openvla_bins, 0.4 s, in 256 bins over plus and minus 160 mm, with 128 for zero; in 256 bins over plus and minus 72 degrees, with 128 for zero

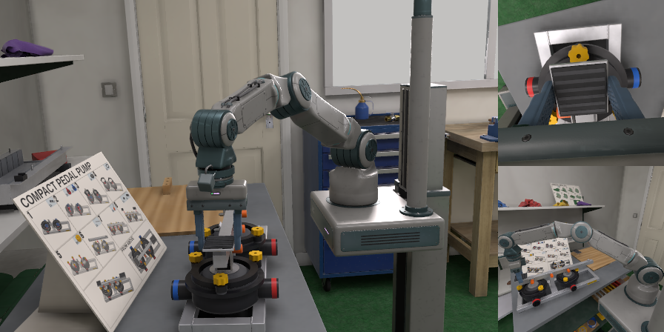R -57 149 1006, 3 97 23, -100 2 6, 59. Base. Camera 1399, -4 -97 -22

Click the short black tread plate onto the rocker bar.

128 128 128 128 128 128 173 128 128 128
